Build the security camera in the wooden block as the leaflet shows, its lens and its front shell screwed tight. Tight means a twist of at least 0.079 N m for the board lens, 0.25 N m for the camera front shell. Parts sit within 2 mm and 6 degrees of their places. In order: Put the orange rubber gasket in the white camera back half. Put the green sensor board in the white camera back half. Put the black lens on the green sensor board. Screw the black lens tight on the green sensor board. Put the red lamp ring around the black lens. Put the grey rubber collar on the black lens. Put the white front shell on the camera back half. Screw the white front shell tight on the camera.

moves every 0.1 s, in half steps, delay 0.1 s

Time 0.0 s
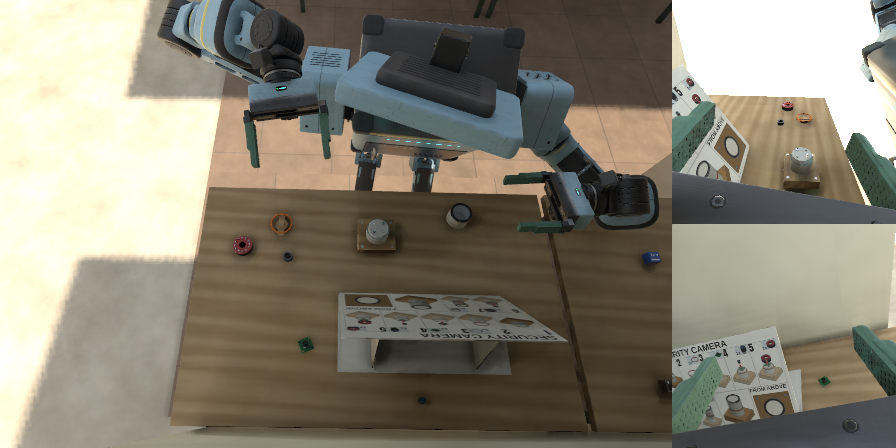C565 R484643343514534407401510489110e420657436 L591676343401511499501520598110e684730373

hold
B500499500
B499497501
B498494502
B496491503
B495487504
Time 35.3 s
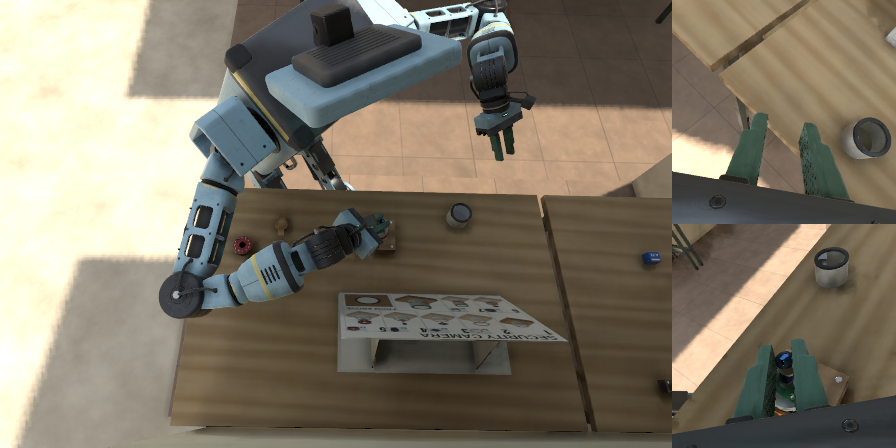C565 R535727357566551556565501424014e426714304 L616719400538574444417500444028e610698504

R496508505
R498510501
R500512500
R502512499
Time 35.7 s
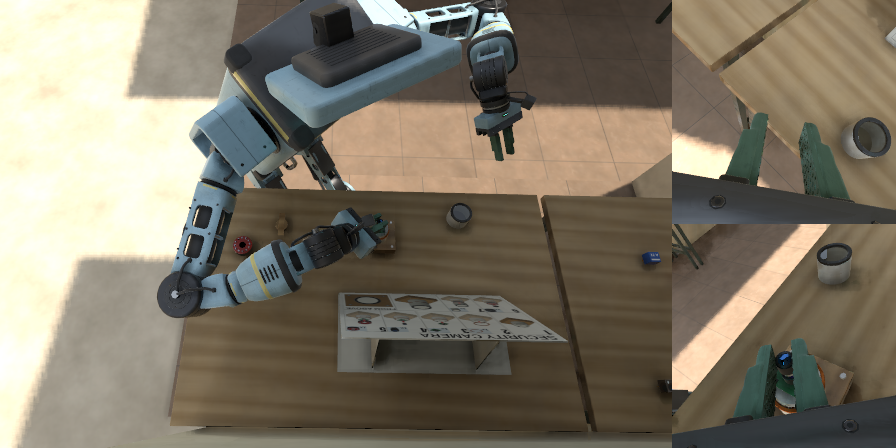C565 R534728357566551556565501424014e425714304 L616719400538574444417500444028e610698504

R500510500
R500510500
R499512498
R499512498
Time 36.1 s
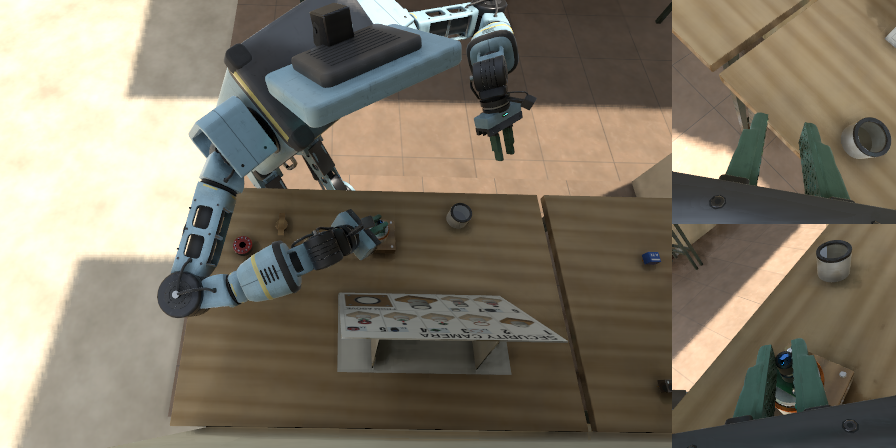C565 R534731358566551556565500424014e425715304 L616719400538574444417500444028e610698504

R499508498
R499500498
hold
hold
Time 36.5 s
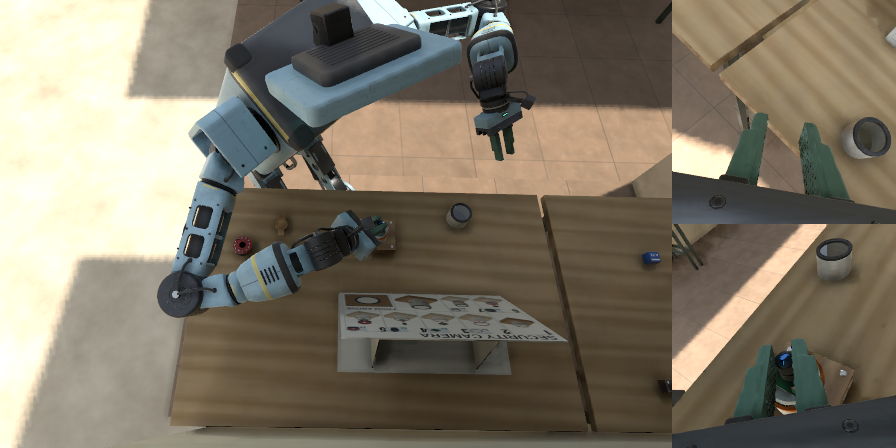C565 R534731358566550556565501424015e425715304 L616719400538574444417500444028e610698504

hold
hold
hold
R499500498500500500514
hold
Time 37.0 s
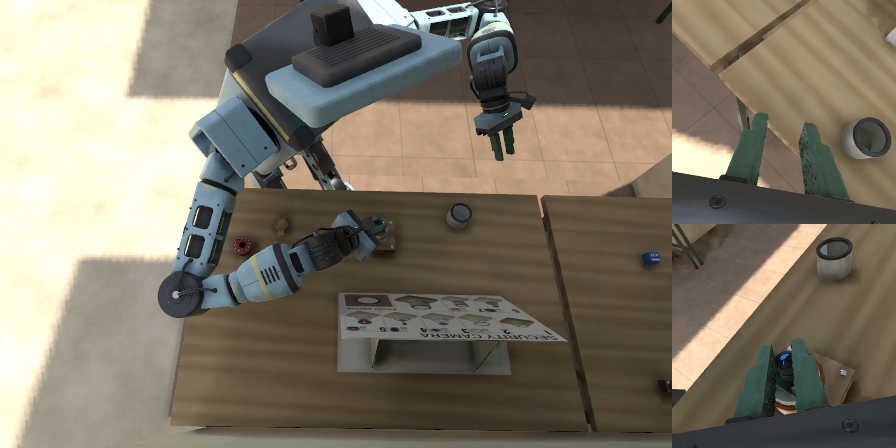C565 R534731357566550556565501424023e425715304 L616719400538574444417500444028e610698504

hold
hold
R498496501496498502500
R498480501492490507500
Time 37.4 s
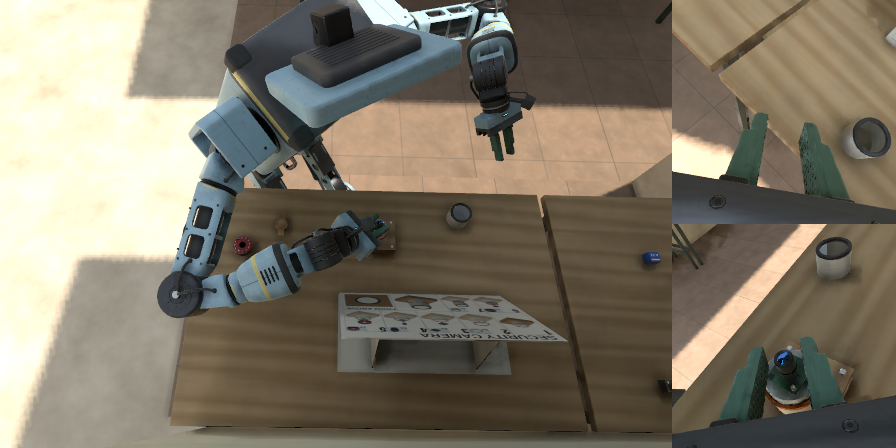C565 R534730357565551556565500424029e425715304 L616719400538574444417500444028e610698504

R497470504483478514500
R493484504467458527505
R488502502455440535503
R487506500454428529500
